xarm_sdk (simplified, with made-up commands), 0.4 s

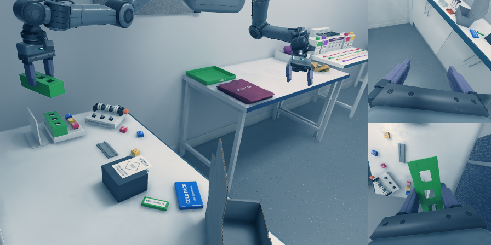R 495 -730 1241, 0 0 -100, 70 -71 0, 53. L 346 367 1160, 73 -28 -63, -28 -95 10, 94. Base. Camera 1454 -532 1613, -83 26 -49, 25 96 8
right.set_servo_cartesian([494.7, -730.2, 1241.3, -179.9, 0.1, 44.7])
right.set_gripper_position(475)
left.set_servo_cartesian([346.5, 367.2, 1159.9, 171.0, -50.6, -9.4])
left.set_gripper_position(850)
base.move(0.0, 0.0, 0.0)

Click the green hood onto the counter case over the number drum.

right.set_servo_cartesian([468.9, -712.8, 1225.1, -183.7, 1.8, 62.7])
right.set_gripper_position(385)
left.set_servo_cartesian([346.4, 367.3, 1160.4, 171.0, -50.6, -9.4])
